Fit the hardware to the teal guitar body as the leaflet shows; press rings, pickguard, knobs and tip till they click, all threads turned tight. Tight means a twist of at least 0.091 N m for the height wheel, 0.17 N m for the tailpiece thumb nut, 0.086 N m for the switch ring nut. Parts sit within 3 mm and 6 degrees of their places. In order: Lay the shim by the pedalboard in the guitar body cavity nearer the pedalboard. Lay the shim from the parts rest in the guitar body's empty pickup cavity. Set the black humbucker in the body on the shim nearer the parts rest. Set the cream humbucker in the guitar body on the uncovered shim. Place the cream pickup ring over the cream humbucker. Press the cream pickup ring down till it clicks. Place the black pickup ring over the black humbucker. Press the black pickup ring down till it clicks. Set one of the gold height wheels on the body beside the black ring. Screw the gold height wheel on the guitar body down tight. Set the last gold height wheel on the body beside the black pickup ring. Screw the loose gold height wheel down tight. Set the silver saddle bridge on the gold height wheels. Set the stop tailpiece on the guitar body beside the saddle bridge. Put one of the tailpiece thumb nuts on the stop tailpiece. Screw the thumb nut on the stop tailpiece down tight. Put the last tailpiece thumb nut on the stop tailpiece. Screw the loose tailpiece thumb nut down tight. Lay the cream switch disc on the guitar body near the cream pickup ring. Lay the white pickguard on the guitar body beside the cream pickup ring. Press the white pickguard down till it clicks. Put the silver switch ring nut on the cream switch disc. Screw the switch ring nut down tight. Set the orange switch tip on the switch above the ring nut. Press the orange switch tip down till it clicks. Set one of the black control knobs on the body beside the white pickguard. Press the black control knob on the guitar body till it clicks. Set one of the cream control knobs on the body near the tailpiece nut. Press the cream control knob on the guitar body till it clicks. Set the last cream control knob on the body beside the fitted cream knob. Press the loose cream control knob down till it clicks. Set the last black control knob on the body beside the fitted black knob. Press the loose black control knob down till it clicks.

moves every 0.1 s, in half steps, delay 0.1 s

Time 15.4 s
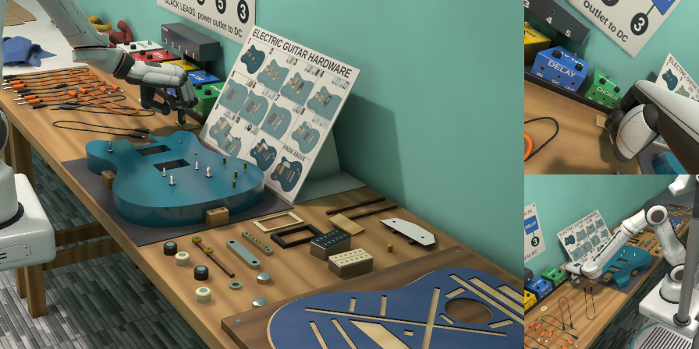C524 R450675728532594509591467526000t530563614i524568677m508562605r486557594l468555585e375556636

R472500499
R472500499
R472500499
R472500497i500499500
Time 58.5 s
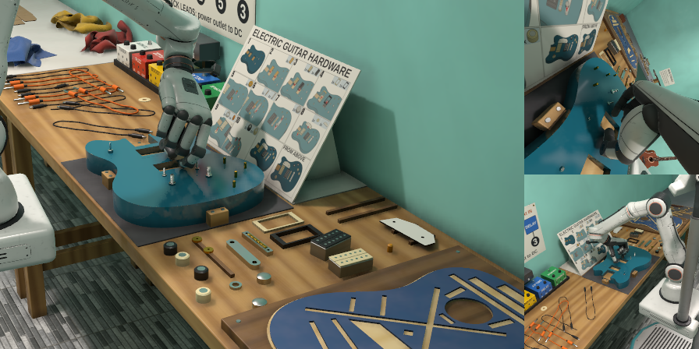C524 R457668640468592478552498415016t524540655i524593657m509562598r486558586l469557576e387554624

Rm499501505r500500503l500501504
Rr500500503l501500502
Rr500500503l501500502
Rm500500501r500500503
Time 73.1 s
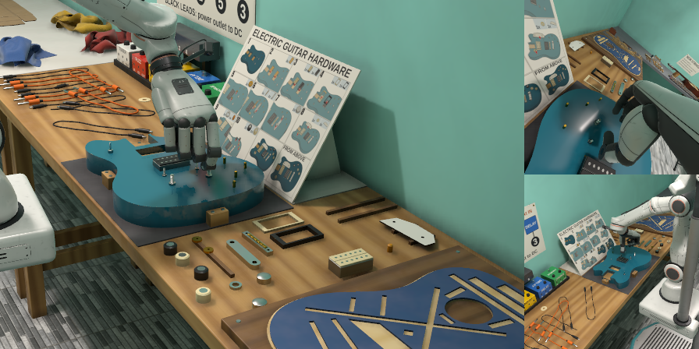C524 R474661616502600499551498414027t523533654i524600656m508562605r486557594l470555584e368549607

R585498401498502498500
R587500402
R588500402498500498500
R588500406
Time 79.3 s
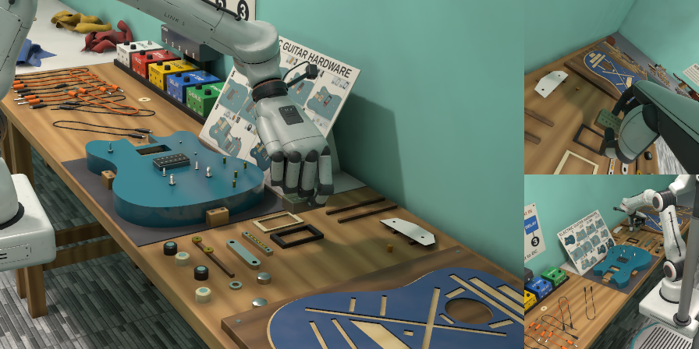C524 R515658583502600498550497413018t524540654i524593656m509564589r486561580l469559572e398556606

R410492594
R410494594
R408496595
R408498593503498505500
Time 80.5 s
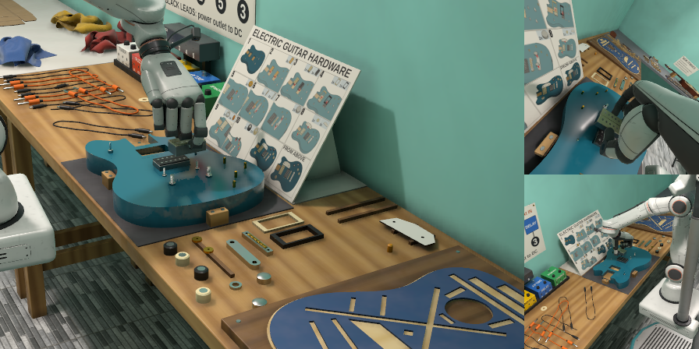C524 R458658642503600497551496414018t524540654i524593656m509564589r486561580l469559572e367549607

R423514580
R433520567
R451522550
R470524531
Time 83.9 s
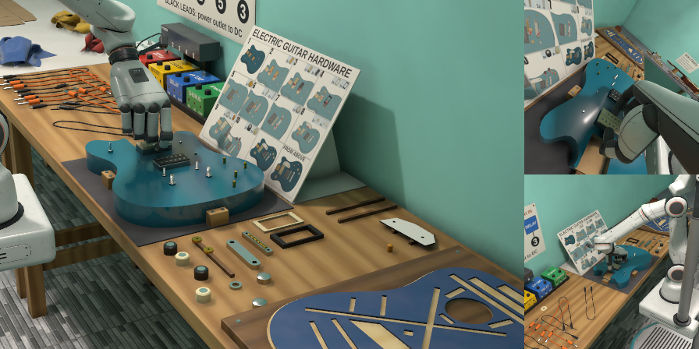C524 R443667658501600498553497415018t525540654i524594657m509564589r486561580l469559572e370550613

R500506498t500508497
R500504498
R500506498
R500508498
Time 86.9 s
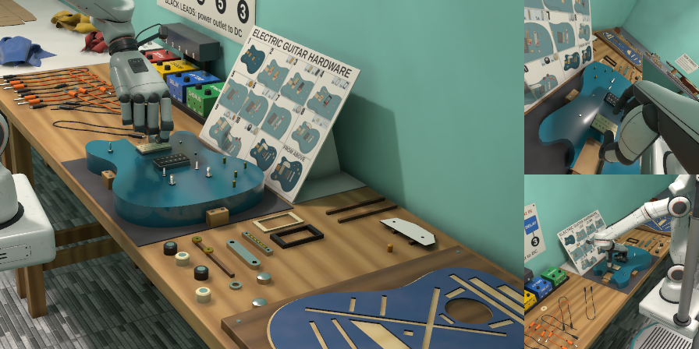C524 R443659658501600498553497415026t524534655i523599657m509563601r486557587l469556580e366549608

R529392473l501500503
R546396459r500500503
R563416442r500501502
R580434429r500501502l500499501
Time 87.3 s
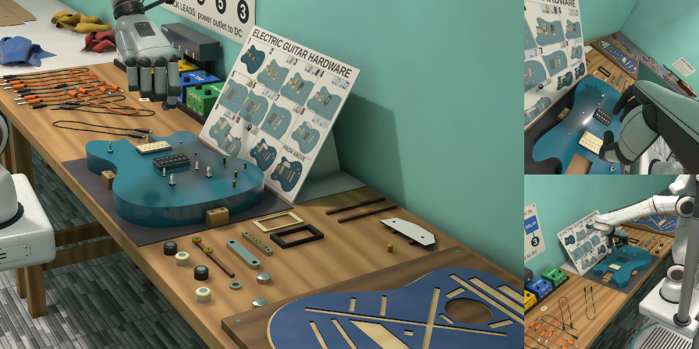C524 R451637652501600499553498415026t523534655i523599657m509562605r486556592l470556584e361549602

R587456422
R594470417498502498500
R594486415
R597496414
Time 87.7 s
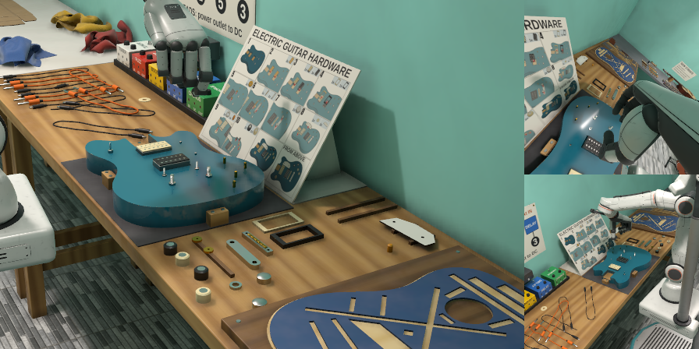C524 R469628635500600499553499415026t523534655i523599657m509562605r486557594l469555585e364549605

R594506415
R594516417
R594528417497502495500
R587542422
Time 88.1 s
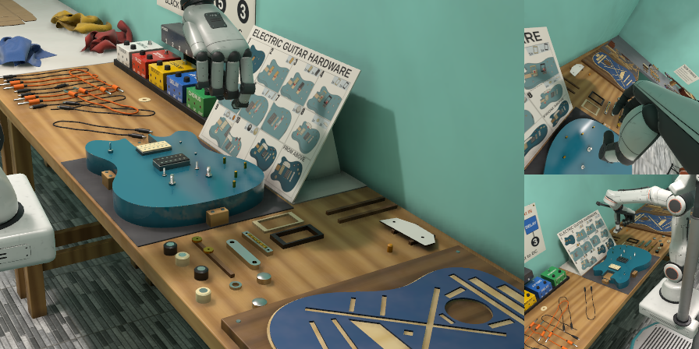C524 R490630618500600499552499415026t523534655i523600657m509562605r486557594l469555585e375550609

R580562429
R570580437
R555598451
R539610462
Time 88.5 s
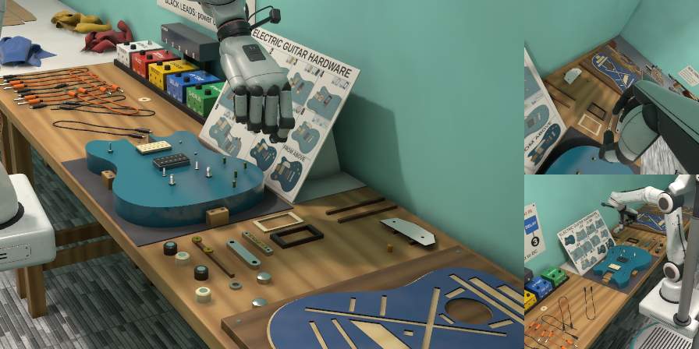C524 R506644603500600498552498415026t523534655i523600657m509562605r486557594l469555585e389553610

R525614476
R515610484
R505592493
R500572498
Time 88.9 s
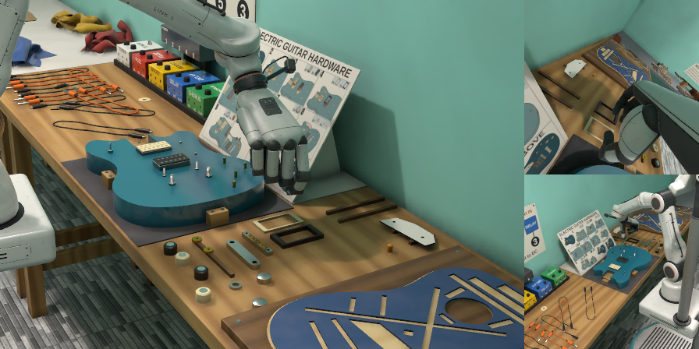C524 R512667598501600498552498415026t523534655i523600657m509562605r486557594l469555585e400557611

R498548500498500498500
R498530500
hold
R498502500
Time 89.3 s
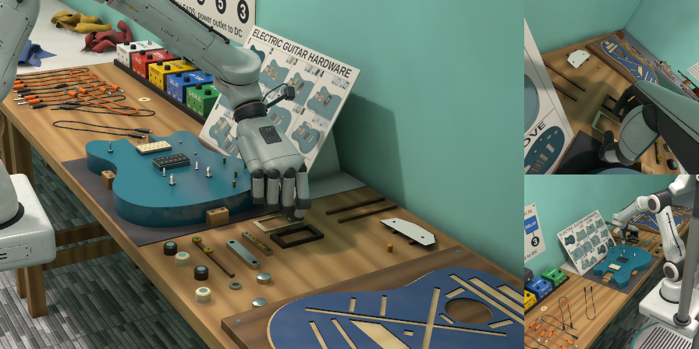C524 R512677598501600497552497415026t523534655i523600657m509562605r486557594l469555585e403559611

hold
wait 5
R498498502
hold
R498498500
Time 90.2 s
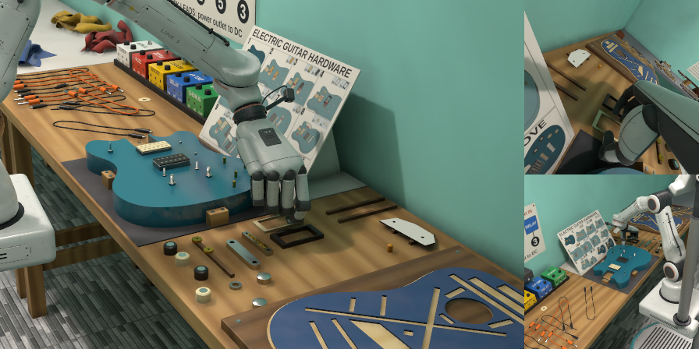C524 R512677599502600497552497415026t523534655i523600657m509562605r486557594l469555585e403559611

hold
R500500500
R502504502
R504508503
R506508503
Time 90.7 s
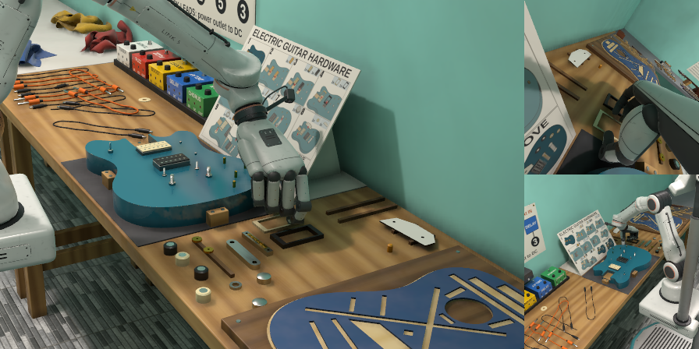C524 R512678599502600497552497415026t523534655i523600657m509562605r486557594l469555585e404559612

R506506503
R505506505
R502508502
R500508500
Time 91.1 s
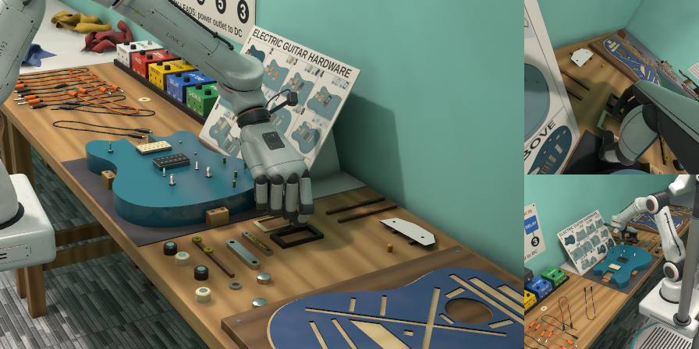C524 R514680600502600497552497415026t523534655i523599657m509562605r486557594l469555585e406560612

R498510500
R498498500i500501500
hold
hold
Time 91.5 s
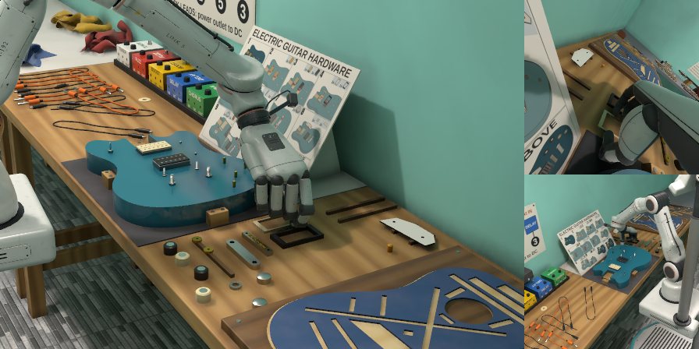C524 R514680600502600497552496415026t523534654i523600656m509562605r486557594l469555585e406560612

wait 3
Rt501506500i501495500
hold
Ri500495500
Rt500501499i500498499
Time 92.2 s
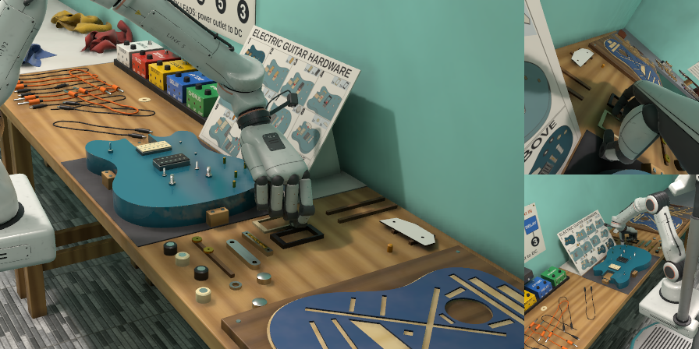C524 R514680600502600497552497415022t524536655i524598657m509562605r486557594l469555585e406560612

Rt500503498i501496498m500500497r500501497l501501498
R498500500t500506498i501493497m500499495r500500496l501501496
R498500500t500507498r500500496
R498502500m500500495r500500496l501501496
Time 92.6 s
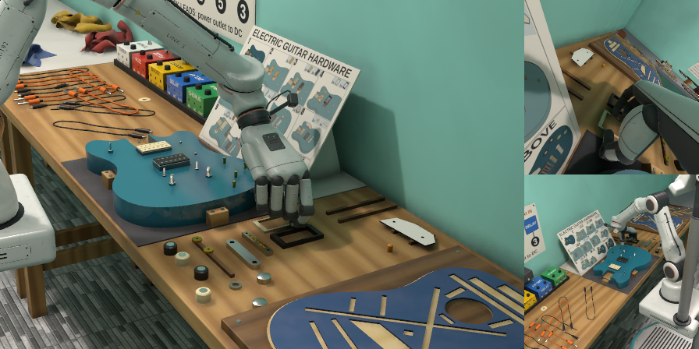C524 R514680600502600497552497415022t524536655i524597656m509562601r486557590l470556582e406560612

Rm500500495r500500496l501501496
Rm500500496r500501496
Rm500500496r500501496l500501497
R498500500m500500496r499501496l500501497
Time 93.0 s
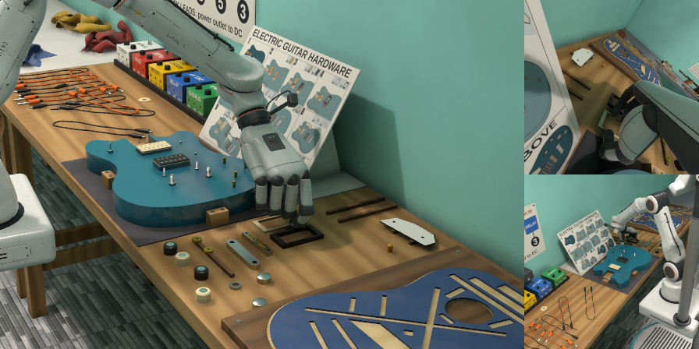C524 R514680600502600497552497415022t524536655i524597656m509561596r486558586l470557577e406560612

Rm500500496r499501496l500501497
Rm500501496r499501497l500501497
hold
Rm500502498r500502498l500501498
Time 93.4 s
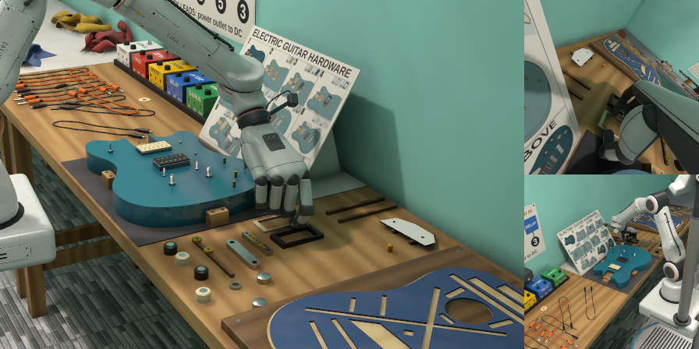C524 R514680600502600497552497415022t524536655i524597656m509562590r486559581l469559573e406560612

hold
R498498500
R498492500
R498486500
R498480500
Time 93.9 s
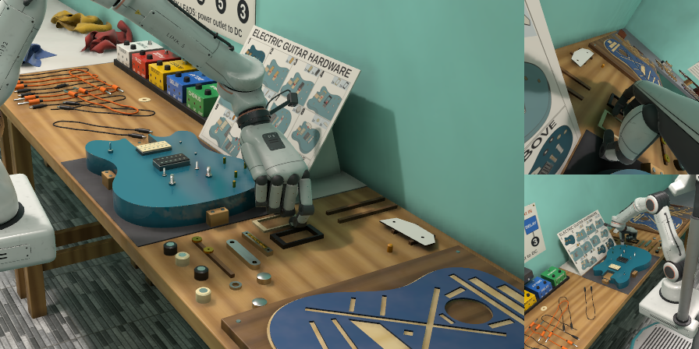C524 R514679600502600497552497415023t524536655i524597656m509564589r486560580l469560572e406560612

R498474500
R498466500
R493446505
R483420513
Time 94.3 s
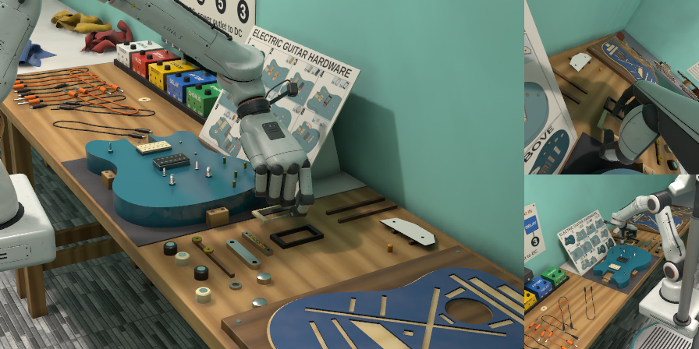C524 R513672600502600497552497415023t524536655i524597656m509564589r486560580l469560572e402558612

R466404529
R447410547
R430430565
R418450573
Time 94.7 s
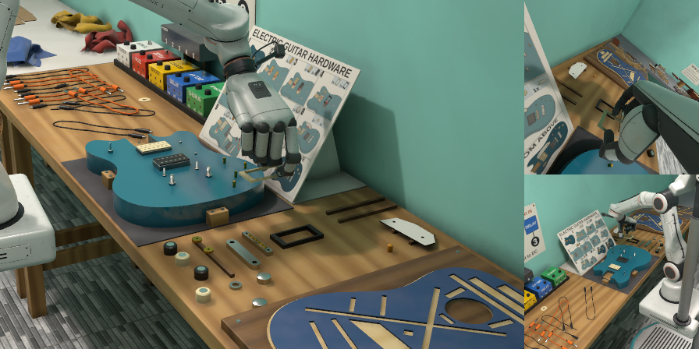C524 R503653610503600497552496415023t524536655i524597656m509564589r486560579l469560572e387553611

R411468580
R408478583
R408488581
R408494581
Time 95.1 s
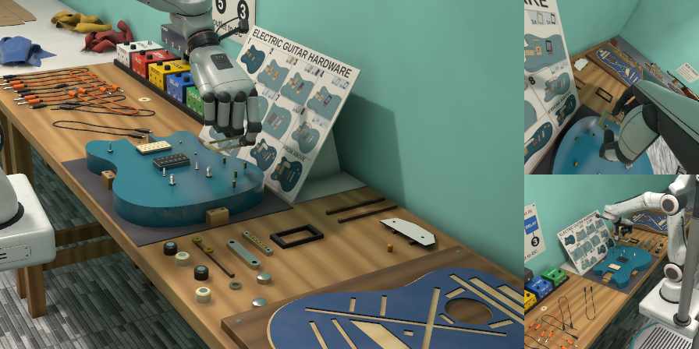C524 R484648627504600496552495415023t524536655i524597656m509564589r486560579l469560572e374550610

R408500583
R408504583
R408512583
R408518581
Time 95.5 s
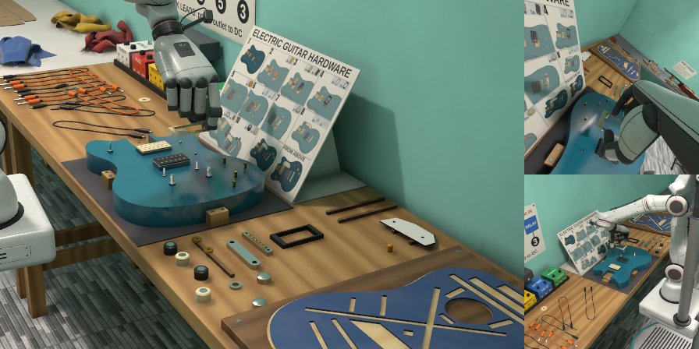C524 R465649644504600496552495415023t524536655i524597656m509564589r486560579l469560572e369549609

R413528578
R425540568
R440552552
R462556532
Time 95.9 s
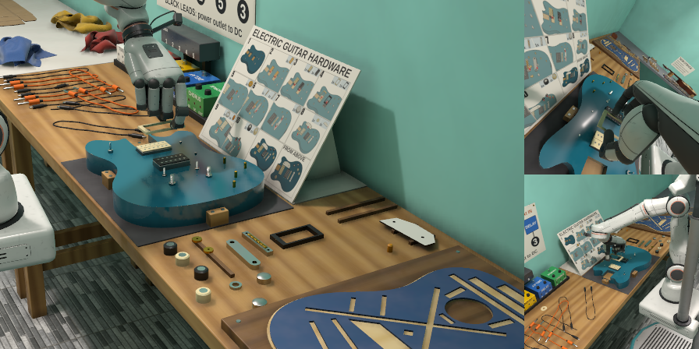C524 R449656659503600496552495415023t524536655i524597656m509564589r486560579l469560572e370550612

R481548515
R493534505
R498518500
hold
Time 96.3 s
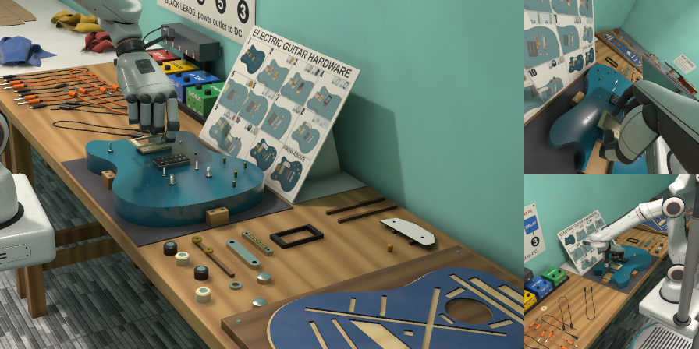C524 R446664661502600497552496415023t524536655i524597656m509564589r486560579l469560572e372550616

hold
R498500498
hold
R498500498499498496500
R496500499494498487500
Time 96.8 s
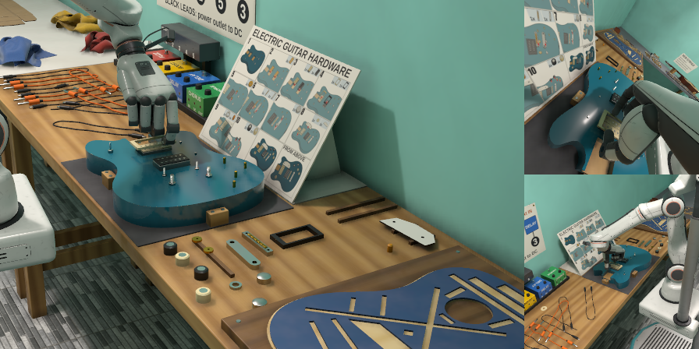C524 R446664661502600497552496415023t524536655i524597656m509564589r486560579l469560572e371550616

R496502499493498484500
R498504500
R501506496
R505504497502500502500
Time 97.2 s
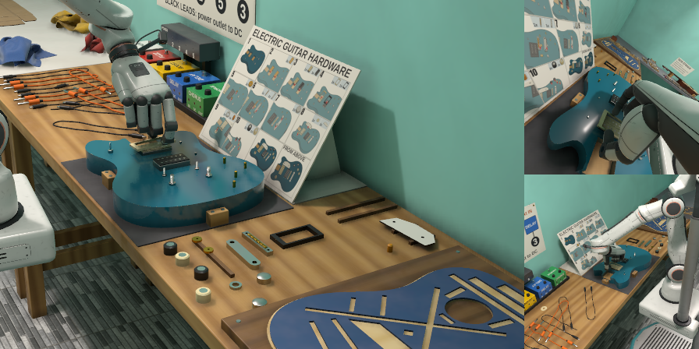C524 R446665661510599493552489416023t524536655i524597656m509564589r486560579l469560572e371550617

R505502497503500505500
R505504497505500509500
R503506496506500511500
R501506496506500511500
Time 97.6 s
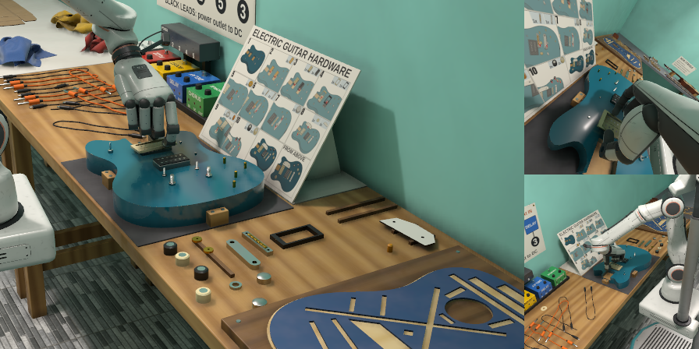C524 R447666661505600496553494415023t524536655i524597656m509564589r486560579l469560572e372550616

R500504498505500507500
hold
hold
hold
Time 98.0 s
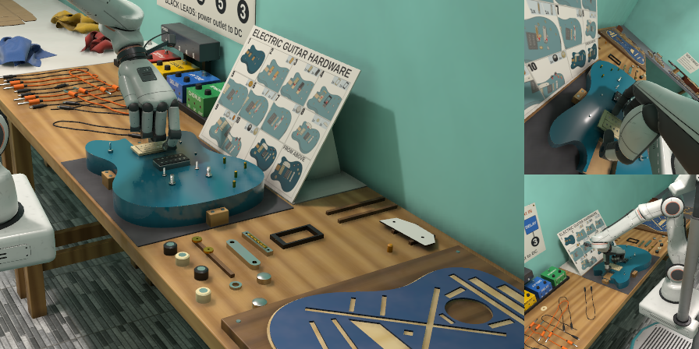C524 R446667661501600498553498415023t524536655i524597656m509564589r486560579l469560572e372550616

hold
hold
hold
R501500496
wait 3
Rt501514495i502487495m500500502r500500501l501499502
R500502498
Rt500505499i501495499m500499500l500500501
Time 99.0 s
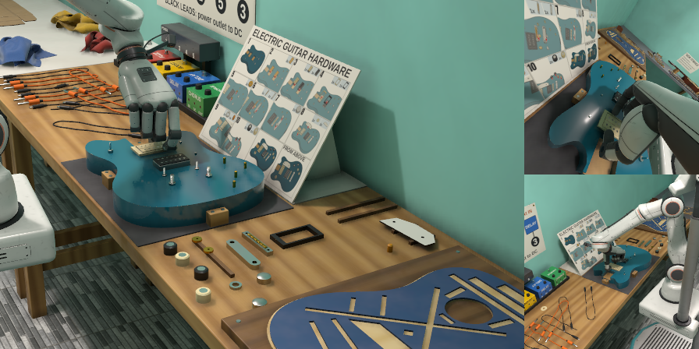C524 R447667660501600498553498415023t524536655i524597656m509564590r486560580l469559573e372550616

R500500498t499500500i500501500m500500498r500500499l500501499
Rt500499500i500502500
Rt500498500i500503500
Rt500497500i500503500
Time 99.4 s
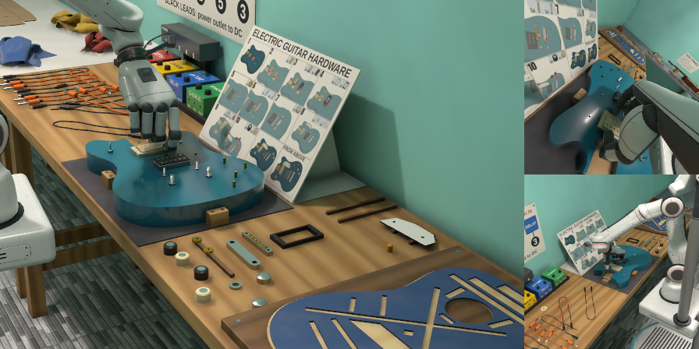C524 R447668661501600498553498415025t524535655i524598656m509564589r486560580l469560572e372550616

Rm500499504r500499502l500499502
Rt500499500m500498509r500499505l501496504
Rm500497511r500499505l500498504
R498494498m500499510r500498509l501498507
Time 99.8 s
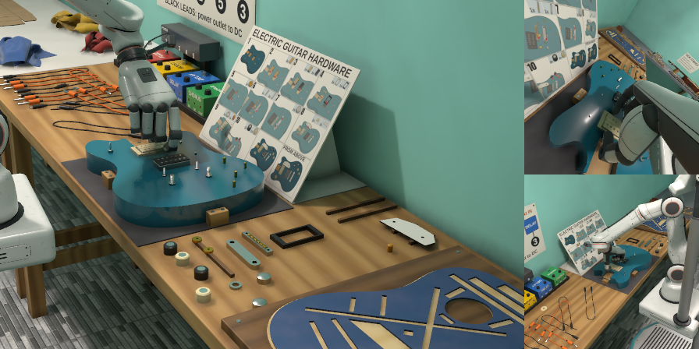C524 R447668660501600498553498415027t524532655i524600656m509562596r486559583l469557575e372550616

R496490497m500501507
R485492491498500500500r500499506l501500504
R475498483498500498500m499501502l501500502
R478500486498500498500r499500502l500500503
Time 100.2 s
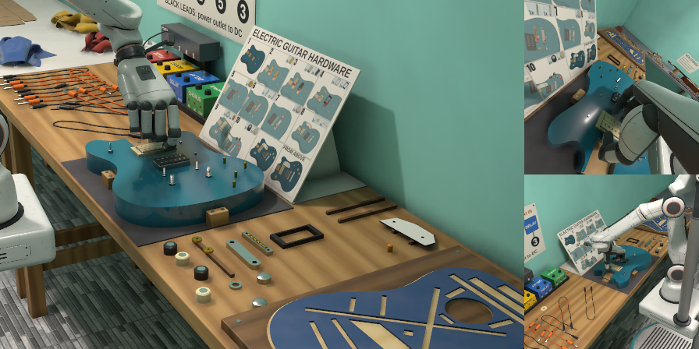C524 R445667659501600497553497415027t524532655i524600656m509562604r486557592l470556582e370550614

hold
Rr500500501
Rt500505500i500497500
Rt500506499i500495500l501499500
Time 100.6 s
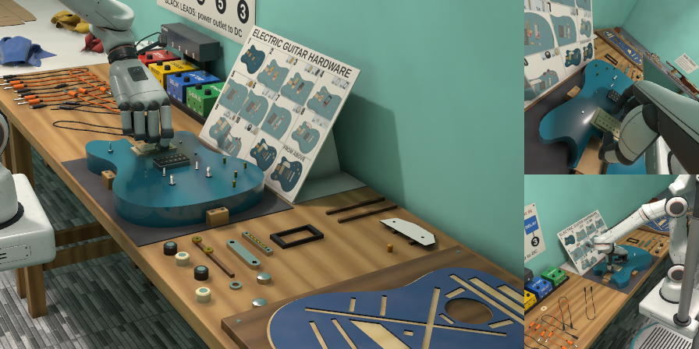C524 R443667658502600497553496415027t524533655i524600656m508562605r486557594l469556584e370550613

Ri500495500
Rt500503499i500498499l501500500
Rt501509497i501492496m501500497r500501497l500501497
Rt500499500i500499500m500500501r500501500l500500501
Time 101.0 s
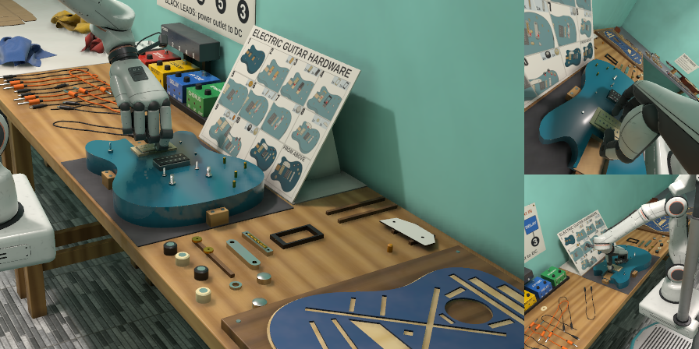C524 R443667658502600497553496415018t524539654i524595656m508562605r486557594l470555584e370550613

Rt501503499i501494499m500500499r500500499l500500499
Rt500496502i499503502m500500502r500500502l500500502
hold
hold
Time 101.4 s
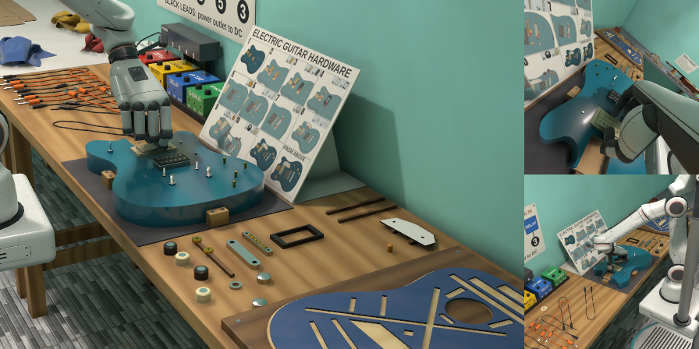C524 R443667658502600497553496415015t524541654i524593656m509562604r486557593l470556584e370550613

hold
R500506498
R500512498
R498516498
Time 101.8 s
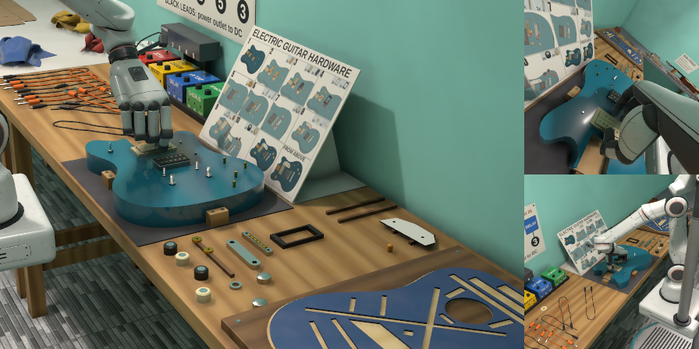C524 R443667658502600497553496415017t524540653i524595656m509562605r486557594l469556585e370550614

R499520496t500498502
R499522496t501497503
R501526496t501496504
R499530496t501496506
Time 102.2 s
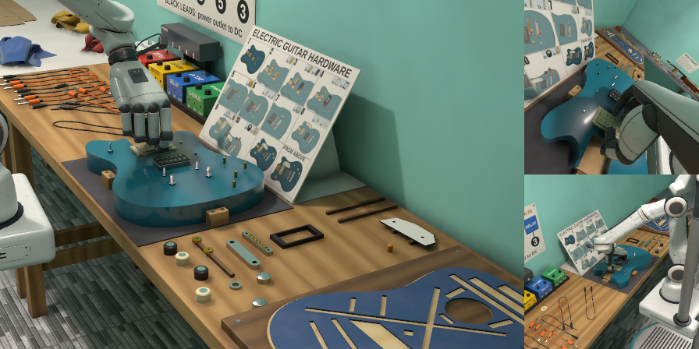C524 R443668659502600498553497415016t523541651i524595656m509562605r486557594l469556585e370550614

R499532494t501497506i500499501
R499532494t501500504i500497500m500500499r500500498l501500499
R501534494t501505502i501493498m500500495r500500496l501500496
Rt501507502i501491498r500500496
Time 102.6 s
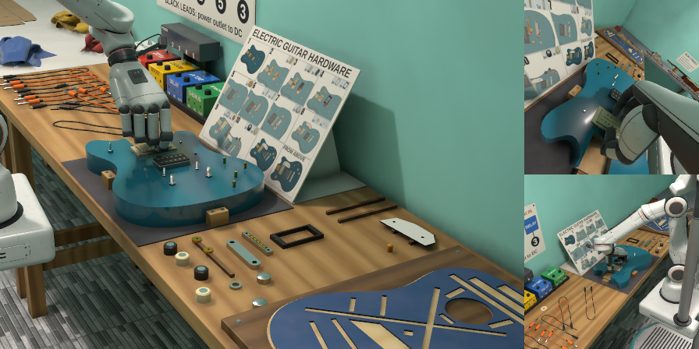C524 R443668659503600498553497415016t523541650i524595655m509562604r486557593l470556584e370550614

R499534494t502505503i501493499m500500495r500500496l501500496
Rm500500496r500500496l500501496
Rt502502504i501493499m500500496r500500496
Rt502503504i501492499m500500496r499501497l500501497
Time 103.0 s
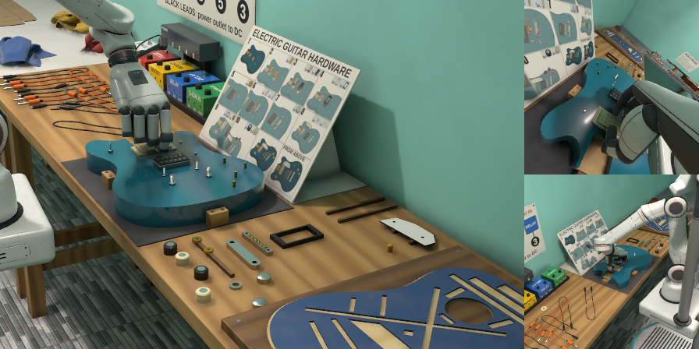C524 R443669659503600498553497415012t523544648i524594654m509562598r486557587l470557578e370550614

hold
Rt502504504i501491499m500501497r499501498l500501498
R499534496t502505504r500501497l500501498
R499538496t502505503i501490498m500501498l500501498
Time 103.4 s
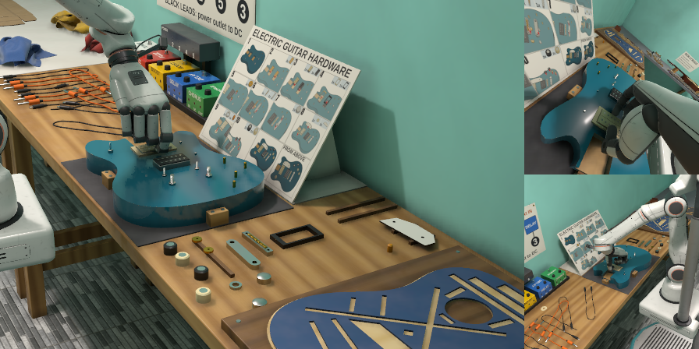C524 R443669659503600498553497415012t523544648i524594654m509563593r486558584l469558576e370550614

R499540496t502506503m500501498r500501497l500501498
Rm500500497r500502498
Rt502505504m500500498r500502498l501500498
Rm500500498l501500499
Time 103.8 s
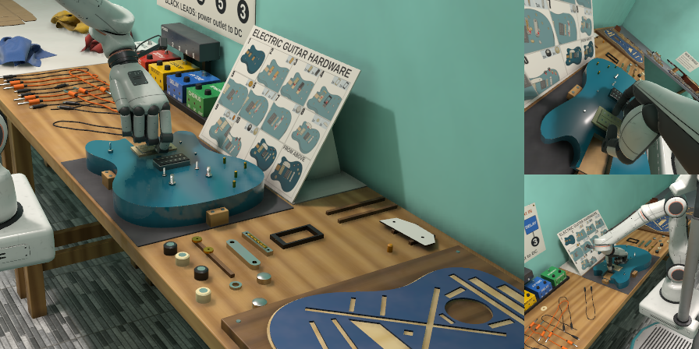C524 R443669658503600498553497415011t524547647i525594653m509564590r486560581l469559574e370550614

R499540496t501502505i501491499r499501498
Rt501500506
Rt501499506i501492500
Ri501493500
Rt501498506
Rt501497507i501494501
R498536498t501497506i501495501
R498520498t501496507i500496502m500499504r500499502l501499502
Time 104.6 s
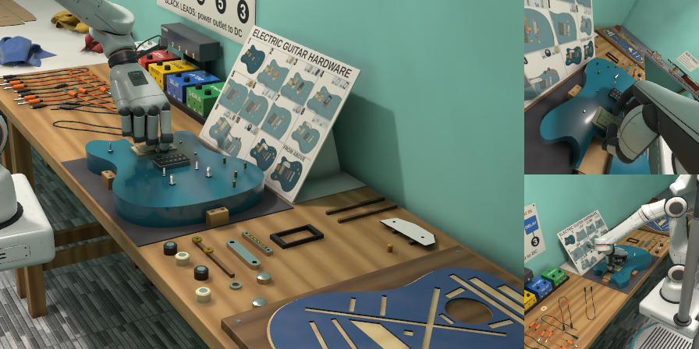C524 R443669658503600499552497415008t524549646i525593653m509564589r485561579l469559572e370550614

R498502498t500492507i499499503m500499508r500499505l501499505
R498486500t500490507i499502502m500497512r500497512l502496508
R498476500t499490506i499504502m500498511l501497509
R498480500t500494503m500500508
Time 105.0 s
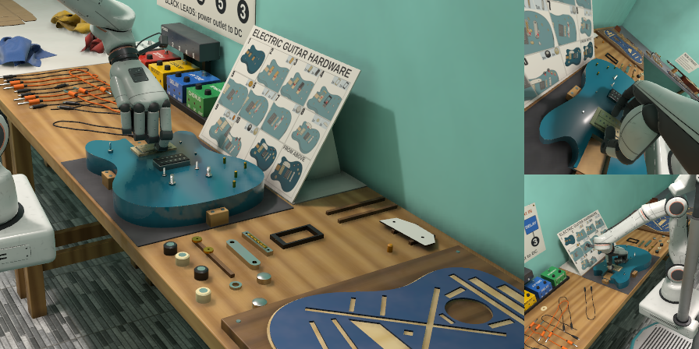C524 R443666658502600497553497415016t524539654i524594656m509560602r486557590l470555581e369550613

Rt500499501r500500503
Rl500500502
hold
hold
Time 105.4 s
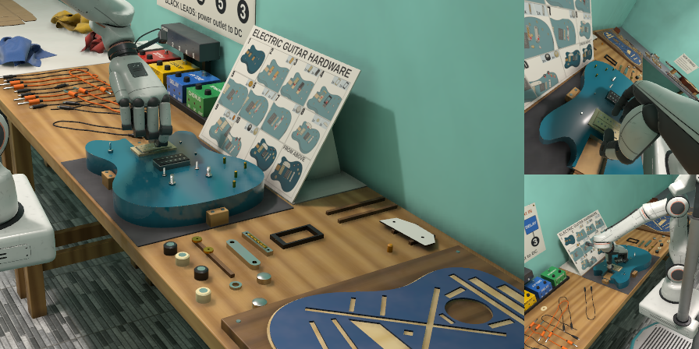C524 R442665658502600497553496415019t524538655i524595657m509562605r486557593l469555585e369550612

hold
R500510498
R500518500
R500518500
R500512498
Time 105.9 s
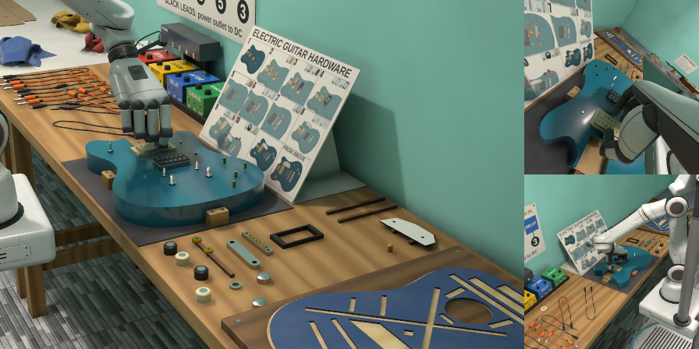C524 R443667658502600497553496415019t524538655i524595657m509562605r486557593l469555585e370550614

hold
R500506498i500499500
hold
hold
R500510498t501500500
